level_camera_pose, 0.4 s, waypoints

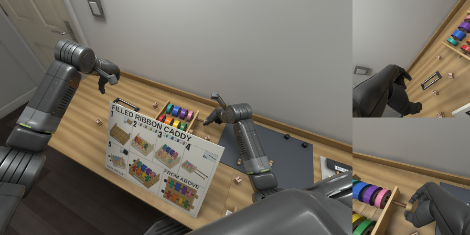R 146 610 482, -56 83 3, 43 26 87, 9, tips 15 30 124, 15 63 125, 6 45 62, -11 42 56, -22 41 51. L -266 409 509, -31 94 15, -44 0 -90, 42, tips 15 -8 124, 15 -86 125, 6 -44 75, -10 -40 66, -21 -39 60. Base. Head -20 50. Camera 669, 0 77 64, 100 0 0
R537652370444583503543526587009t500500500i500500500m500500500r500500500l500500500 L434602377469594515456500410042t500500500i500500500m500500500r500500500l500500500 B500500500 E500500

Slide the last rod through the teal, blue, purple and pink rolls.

R533652372444583503543526587000t501514496i502487496 Lr500499500
